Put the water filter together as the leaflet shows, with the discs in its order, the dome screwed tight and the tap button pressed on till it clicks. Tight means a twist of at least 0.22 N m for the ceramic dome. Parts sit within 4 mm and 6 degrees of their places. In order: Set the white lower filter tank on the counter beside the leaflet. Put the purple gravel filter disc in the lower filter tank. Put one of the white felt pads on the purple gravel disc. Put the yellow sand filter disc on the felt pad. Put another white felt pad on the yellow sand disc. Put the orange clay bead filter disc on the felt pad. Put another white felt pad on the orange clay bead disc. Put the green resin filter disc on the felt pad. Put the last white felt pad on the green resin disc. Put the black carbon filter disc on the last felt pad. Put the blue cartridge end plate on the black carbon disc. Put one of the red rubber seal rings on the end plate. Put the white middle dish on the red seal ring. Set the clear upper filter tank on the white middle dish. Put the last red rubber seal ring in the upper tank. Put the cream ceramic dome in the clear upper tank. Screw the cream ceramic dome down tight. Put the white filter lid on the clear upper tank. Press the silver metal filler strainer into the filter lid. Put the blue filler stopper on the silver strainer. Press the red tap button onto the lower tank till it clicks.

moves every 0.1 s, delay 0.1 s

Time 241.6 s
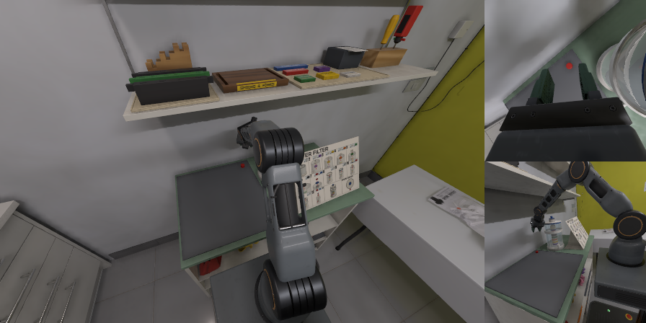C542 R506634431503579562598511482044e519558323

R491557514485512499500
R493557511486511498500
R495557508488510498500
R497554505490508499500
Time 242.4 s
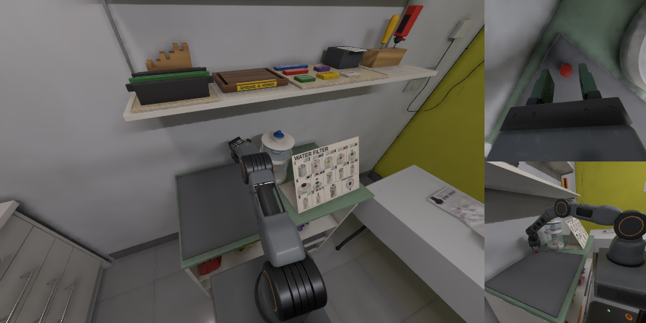C542 R501674438517592535590499457044e511594345

hold
hold
hold
R500508500
R500517500
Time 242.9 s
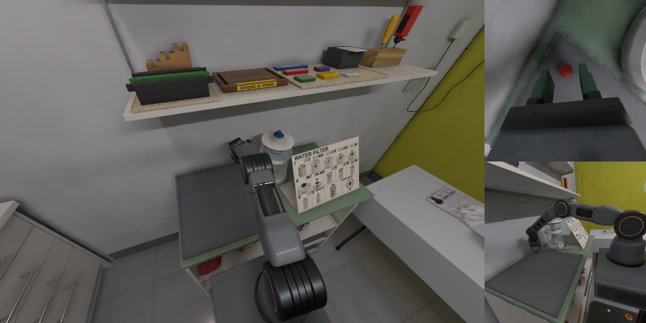C542 R501674438517592535591500458044e511595345

R500520500
R500514500
R500508500
hold
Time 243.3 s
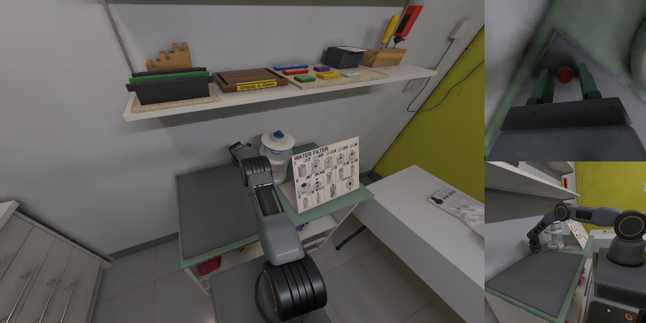C542 R501681438517592535591500458044e511599346

R500500500
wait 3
R500500500500500500472
hold
hold
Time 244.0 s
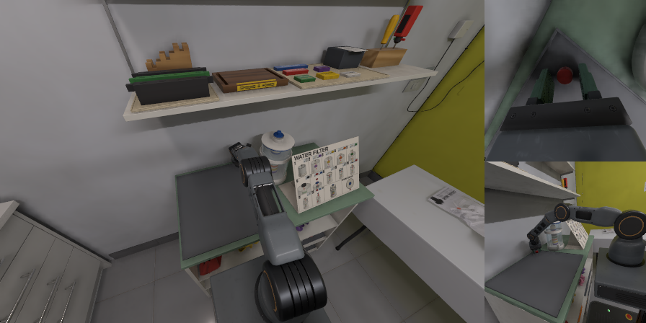C542 R501682438517592535591500458044e511600346

hold
hold
hold
hold
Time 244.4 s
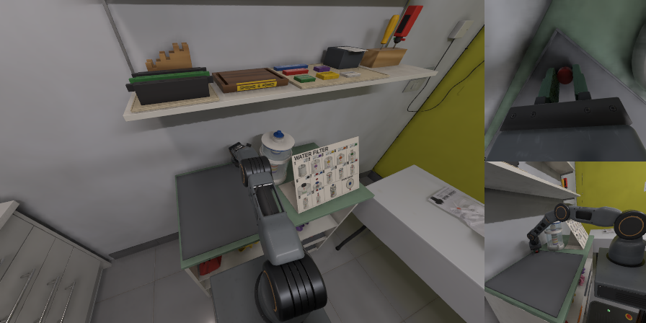C542 R501682438517592535591500458025e511600346

hold
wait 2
R501489498
R502479493
R507471482
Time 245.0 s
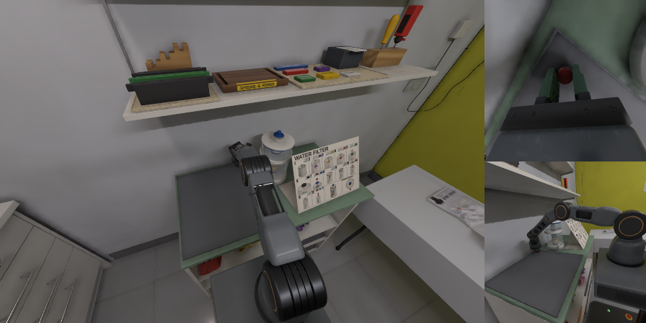C542 R501679437517592535591500458025e511598346

R512473470
R516475461
R519478456
R522481454
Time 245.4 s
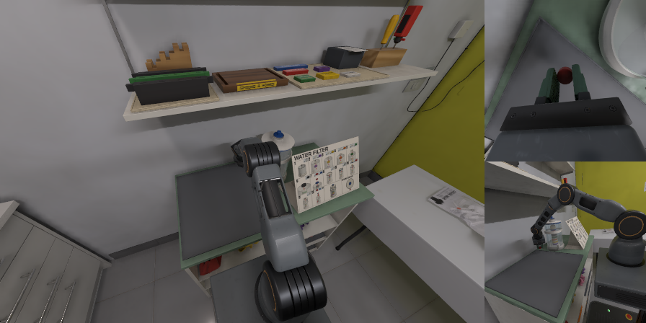C542 R506668424516592536591500458025e513579339

R524483454
R526485455
R528486457
R533487461
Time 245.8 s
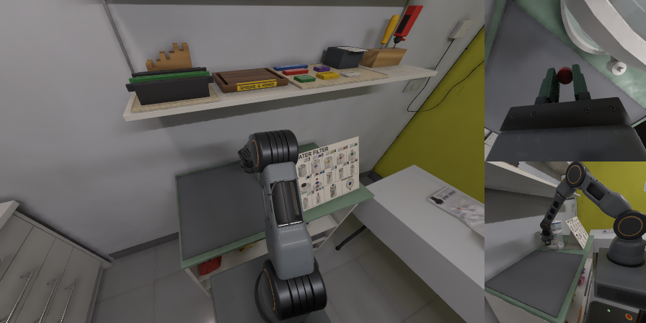C542 R516661405516592536591500458025e518562327

R536488468
R535493482
R531499495
R521507505
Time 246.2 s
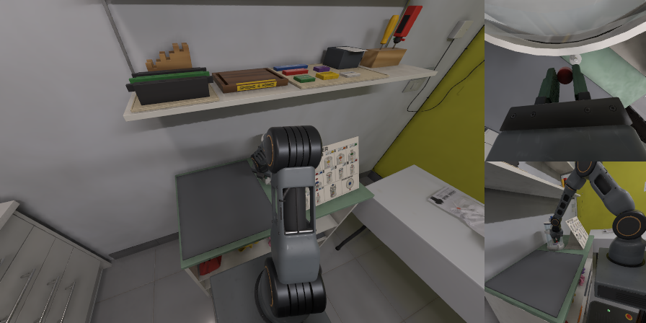C542 R530657395516592535591500458025e525553317

R513511507
R505508505
R502503503
hold
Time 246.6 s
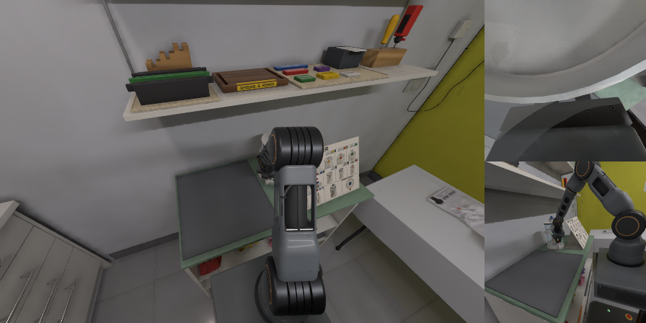C542 R535661397517592535591500458025e528555320

R500500500
hold
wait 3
R500502499
R500505499499500500500
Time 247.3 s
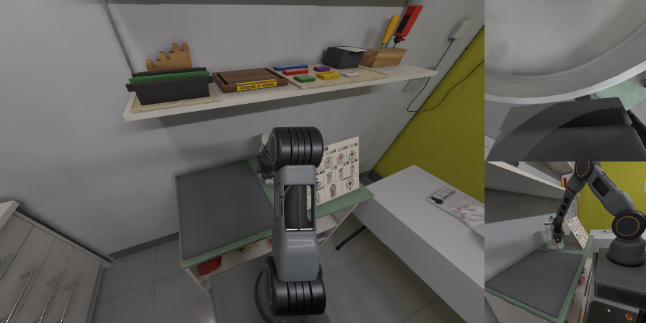C542 R535661397517592535591500458025e528555320

R500506499
R500506500
R500506500
R500506500
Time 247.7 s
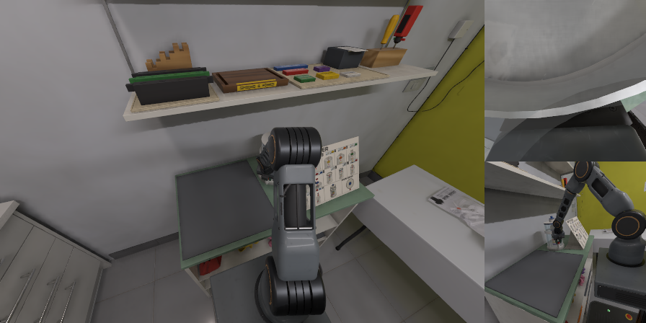C542 R535663396517592534591499458025e528556321

R500506500
R500505500
R500504500
hold
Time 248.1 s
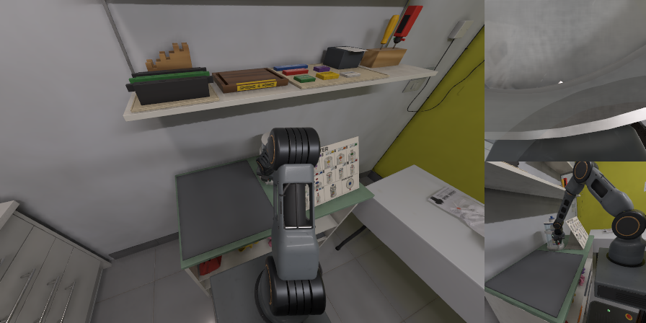C542 R535665397517592535591499458025e528557322

hold
R500501500
R500500500
R500499500
hold
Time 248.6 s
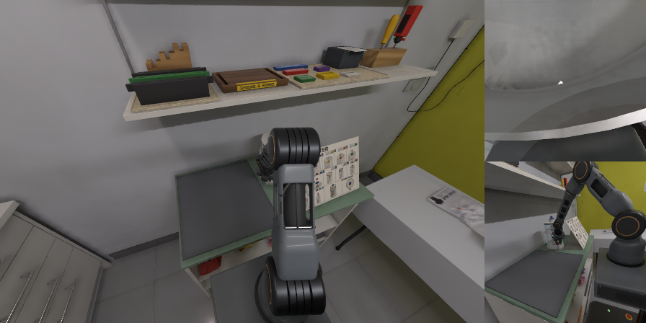C542 R535665396517592534591499458025e528557322

hold
hold
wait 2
R500499500500500499519
hold
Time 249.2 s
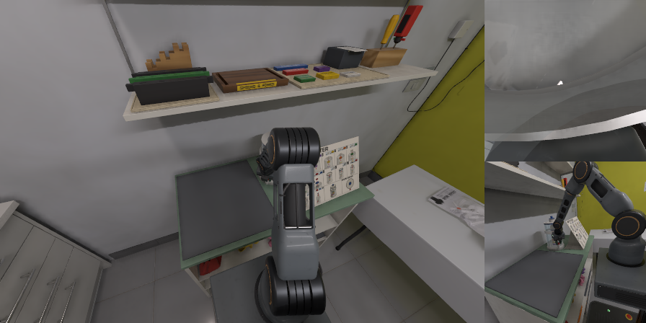C542 R535665396517592534591499458025e528557322

R500499500500500500500
hold
hold
hold
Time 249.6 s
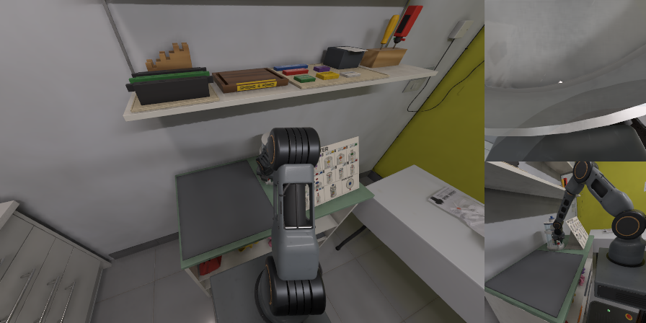C542 R535664397517592534591499458044e528556322

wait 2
R498491496
R496481492
R495471488
R494468487
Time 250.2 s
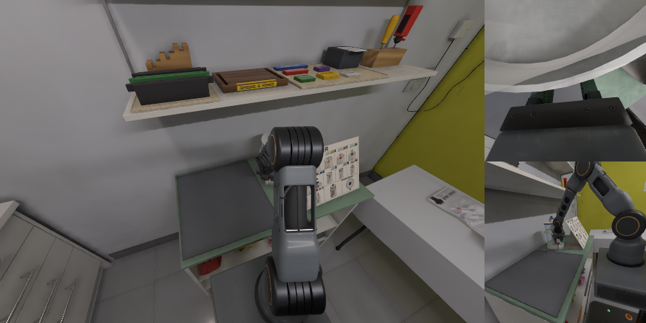C542 R534659394517592534591499458044e527554319

R493468486
R493470486
R495476489
R497484493
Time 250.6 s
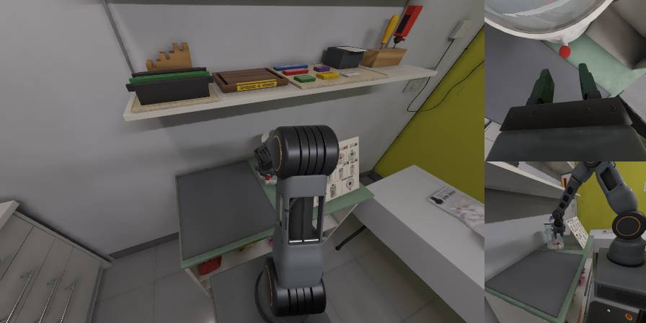C542 R531646389517592535591499458044e527547308

R498492497
R499497499
hold
hold
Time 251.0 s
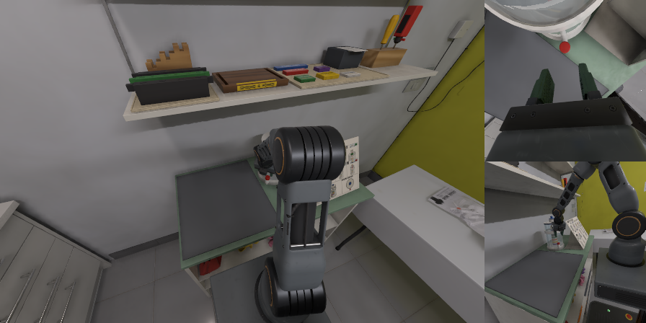C542 R530643387517592534591499458044e526545304

hold
hold
hold
hold
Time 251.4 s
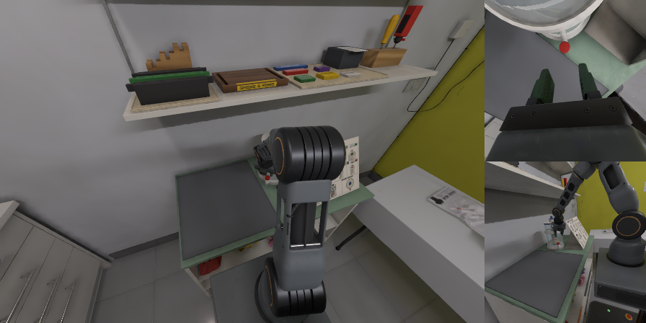C542 R530643387517592534591499458044e526545304

hold
hold
hold
hold
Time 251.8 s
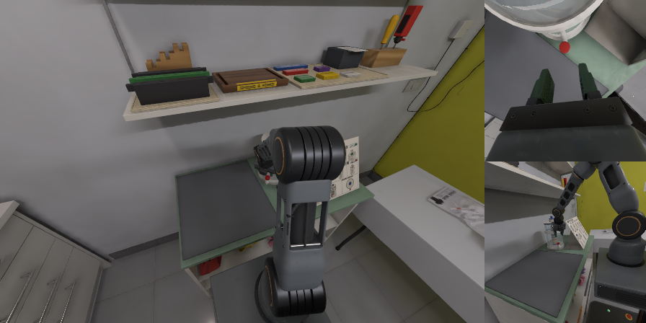C542 R530643387517592534591499458044e526545304

done
